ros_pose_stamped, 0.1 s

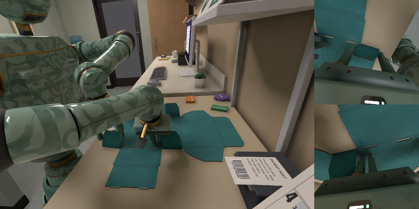R 511 -92 18, 1 38 -93, -100 0 -1, 10. L 354 -115 57, 6 0 -100, -100 0 -6, 71. Base. Camera 590 -532 364, -13 90 -42, 99 11 -9
right_pose: {position: {x: 0.5106, y: -0.0922, z: 0.0176}, orientation: {x: -0.693, y: 0.695, z: 0.132, w: 0.140}}
right_gripper: {position: 0.0100}
left_pose: {position: {x: 0.3540, y: -0.1154, z: 0.0569}, orientation: {x: -0.706, y: 0.708, z: -0.022, w: 0.024}}
left_gripper: {position: 0.0714}
base: {forward: 0.0000, left: 0.0000, turn_left: 0.000}

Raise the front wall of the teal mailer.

right_pose: {position: {x: 0.5081, y: -0.0922, z: 0.0082}, orientation: {x: -0.692, y: 0.696, z: 0.134, w: 0.135}}
left_pose: {position: {x: 0.3690, y: -0.1153, z: 0.0734}, orientation: {x: -0.705, y: 0.708, z: -0.024, w: 0.024}}
left_gripper: {position: 0.0669}
